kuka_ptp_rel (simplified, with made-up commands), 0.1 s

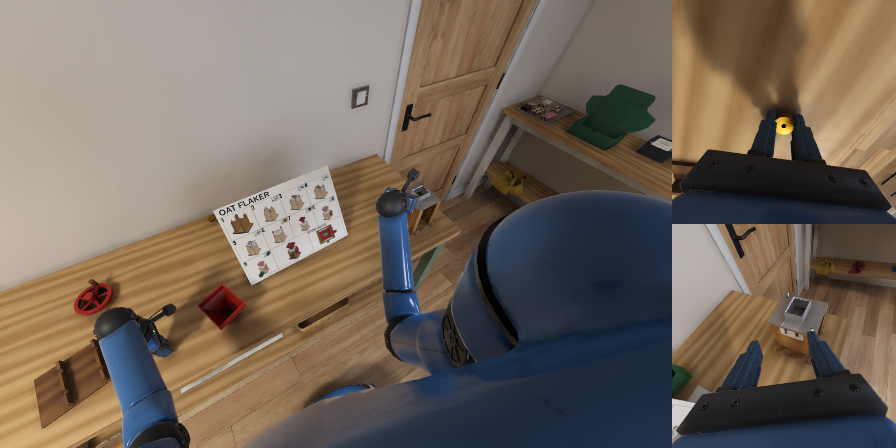R joints 26 9 110 -27 -70 -151, 528 -539 246, 44 -69 -57, -84 -54 0, 64. L joints 14 17 74 0 -91 89, 524 325 17, -1 0 -100, -97 -22 1, 24. Torso joints 803. Base. Camera 97 -37 864, 55 -30 -78, -48 -88 0

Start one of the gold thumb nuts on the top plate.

L: PTP_REL {A1 0.00, A2 -0.07, A3 0.95, A4 0.00, A5 -0.89, A6 0.00}
L: GRIP(17.2)
